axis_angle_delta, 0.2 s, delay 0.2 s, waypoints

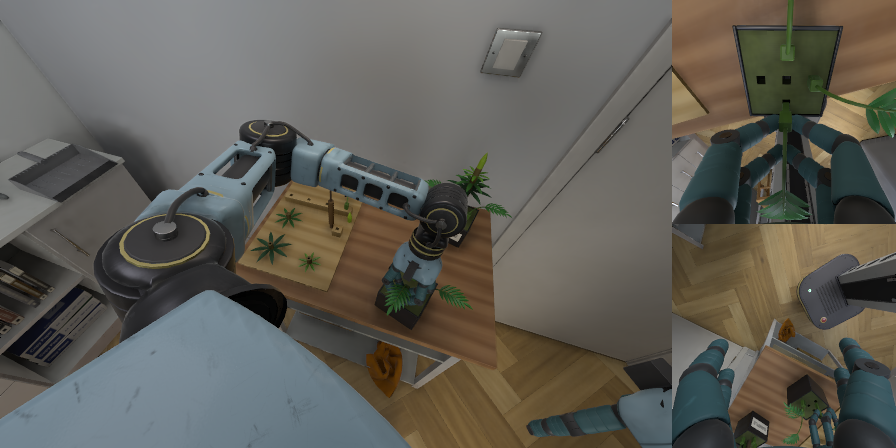R 339 -137 249, 0 0 -100, -87 50 0, 112, tips 19 -66 131, 19 66 131, -19 66 131, -19 -66 131. L 366 148 125, -22 -4 -98, 20 -98 -1, 6, tips 19 12 129, 19 -10 130, -19 -4 130, -19 5 130. Base. Head 49 50. Camera 104 58 635, 43 49 -76, 75 -66 0

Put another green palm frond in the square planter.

right position: 0.0 0.0 0.0; rotation: -0.51 0.82 -0.27 0.4; middle: 0.0 0.0 0.0; ring: 0.0 0.0 0.0
left position: -0.1 -0.1 -1.8; rotation: 0.85 0.42 -0.33 1.5; gripper: 0.0; thumb: 0.0 -2.5 -1.4; index: 0.0 3.8 -3.0; middle: 0.0 3.7 -3.2; ring: 0.0 -3.7 -3.1
base: 0.0 -0.1 0.0
